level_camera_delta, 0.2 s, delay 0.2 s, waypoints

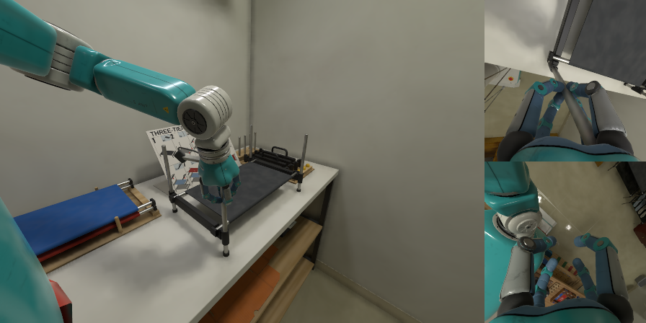R 117 -273 -416, 13 98 -14, -68 -1 -73, 40, tips 0 -27 123, 27 0 123, 0 27 123, -27 0 123. L -43 246 362, 7 96 28, -42 -23 88, 6, tips 0 11 122, 11 0 122, 0 -8 121, -8 0 122. Base. Head 43 23. Camera 437, 0 39 92, 100 0 0

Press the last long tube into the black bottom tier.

R500500500500500500501i500500500m500500500r500500500 L500508500500500499494t500470474i464502465m501525481r529503476 B500500500 E499500
